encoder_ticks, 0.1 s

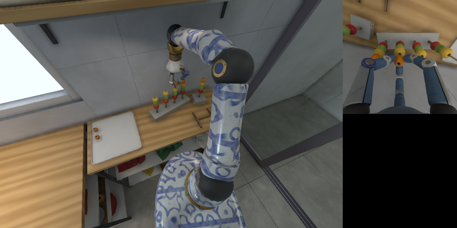R joints 15 34 36 75 -21 77 -69, 577 65 216, 0 -1 -100, 0 100 -1, 21, tips 0 -20 146, 16 8 145, -16 8 146. Torso joints 484. Base. Camera 12 144 698, 58 -6 -81, -10 -99 0
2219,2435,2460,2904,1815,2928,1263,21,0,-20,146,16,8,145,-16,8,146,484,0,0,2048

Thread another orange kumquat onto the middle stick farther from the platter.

2221,2441,2456,2926,1811,2900,1268,6,0,-13,143,10,4,143,-9,4,143,483,0,0,2048
